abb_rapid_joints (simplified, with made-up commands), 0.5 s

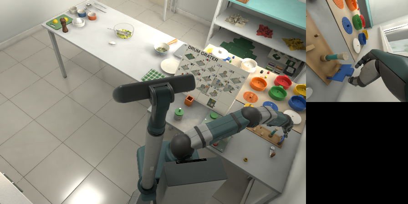R joints 78 67 57 10 -43, 206 -772 961, -35 -34 -87, 71 -71 0, 21, tips 15 22 125, 15 72 125, 6 44 74. Torso joints 734. Base. Camera -405 275 2150, 61 -15 -78, -15 -99 7
MoveAbsJ [78.4,66.9,56.8,10.5,-43.4], v10, fine, tool0;
g_MoveTo 21.2;
Set_thumb [15.0,21.9,124.7];
Set_index [15.4,72.3,125.3];
Set_middle [6.3,43.9,74.0];
Set_torso [733.8];
Set_base [0.0,0.0,0.0];

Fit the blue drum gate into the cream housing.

MoveAbsJ [78.4,68.2,56.2,9.8,-43.4], v30, fine, tool0;
g_MoveTo 13.3;
Set_thumb [15.2,28.2,124.7];
Set_index [15.5,66.8,124.9];
Set_middle [6.1,43.9,73.8];
